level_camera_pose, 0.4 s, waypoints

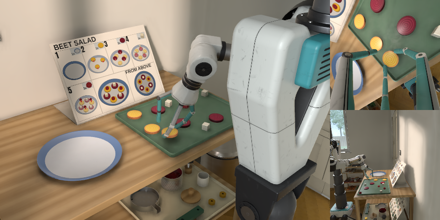R 19 633 1010, -33 91 25, 73 42 -55, 59, tips 0 -34 199, 32 20 200, -32 20 200. Base. Camera 686, 1 49 87, 100 -2 0
R505658503467591525573542445059t500500500i500500500m500500500 B500500500

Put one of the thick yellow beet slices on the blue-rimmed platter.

R505657503467591525573542445043t500499500i494497499m506497499
